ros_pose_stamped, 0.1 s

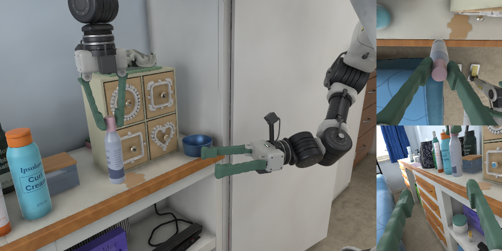R 383 129 812, 46 89 3, 89 -46 -1, 90. L 543 303 920, 0 0 -100, -16 -99 0, 22. Camera -45 587 1126, 70 -63 -33, -67 -74 -4
right_pose: {position: {x: 0.3825, y: 0.1295, z: 0.8125}, orientation: {x: -0.597, y: -0.357, z: -0.612, w: 0.376}}
right_gripper: {position: 0.0899}
left_pose: {position: {x: 0.5428, y: 0.3025, z: 0.9205}, orientation: {x: 0.997, y: -0.078, z: -0.001, w: 0.000}}
left_gripper: {position: 0.0222}

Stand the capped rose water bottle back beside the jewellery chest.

right_pose: {position: {x: 0.3828, y: 0.1299, z: 0.8129}, orientation: {x: -0.597, y: -0.357, z: -0.613, w: 0.376}}
left_pose: {position: {x: 0.5577, y: 0.3089, z: 0.9215}, orientation: {x: 0.994, y: 0.113, z: 0.003, w: -0.001}}
left_gripper: {position: 0.0142}
